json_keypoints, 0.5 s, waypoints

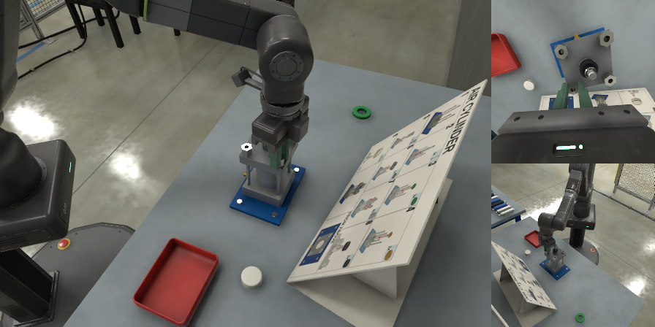R 644 -190 159, 0 0 -100, 75 66 0, 18. Base. Camera 501 -616 660, 12 64 -76, 97 -23 -4
{"arm": {"points": [644.8, -189.8, 278.6, 630.0, -202.3, 158.6, 658.8, -177.1, 158.5]}, "base": [0.0, 0.0, 0.000]}

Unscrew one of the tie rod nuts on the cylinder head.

{"arm": {"points": [644.0, -189.8, 278.7, 629.5, -212.4, 158.7, 657.5, -167.2, 158.6]}, "base": [-0.3, 0.0, 0.000]}
